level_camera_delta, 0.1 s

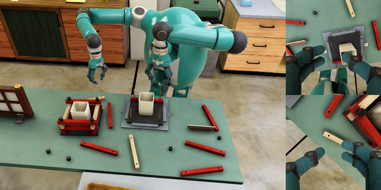R -240 772 1031, -2 100 -2, -67 -3 -74, 29, tips 0 -24 145, 12 22 146, -12 23 146. L 76 609 804, 0 100 0, -95 0 31, 30, tips 0 24 146, 12 -23 147, -12 -23 147. Base. Camera 945, 1 65 76, 100 -1 0

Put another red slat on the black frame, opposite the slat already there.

R500500500500500500501t500500500i500500500m500500500 L533531484500481500499t500499500i500500500m500500500 B500500500
